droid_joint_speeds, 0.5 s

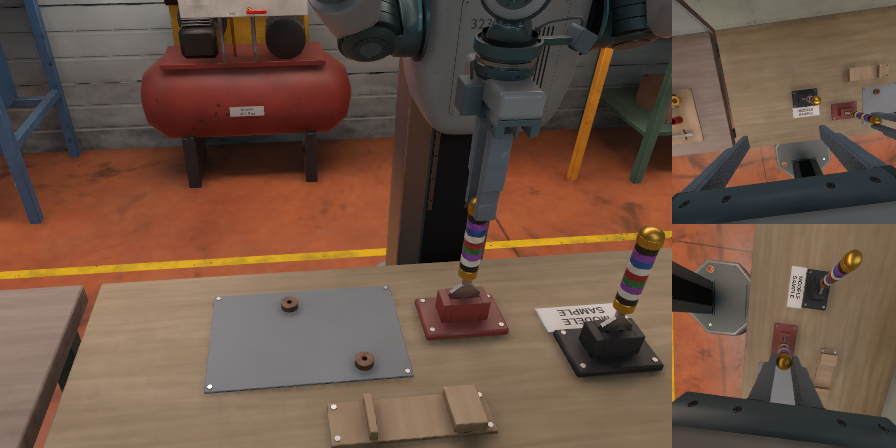R joints 144 28 -136 120 -52 60 154, 489 -165 957, 0 0 -100, 100 -4 0, 26. L joints 122 28 -89 97 -59 102 -108, 533 112 1103, 0 0 -100, 0 -100 0, 128. Torso joints 551. Camera 1049 -417 1333, -81 10 -57, 13 99 0

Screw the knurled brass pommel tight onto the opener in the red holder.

[0.00, 0.01, 0.00, 0.00, 0.00, 0.00, 0.02, 0.72, 0.00, 0.00, 0.00, 0.00, 0.00, 0.00, 0.00, 0.00, 0.000]
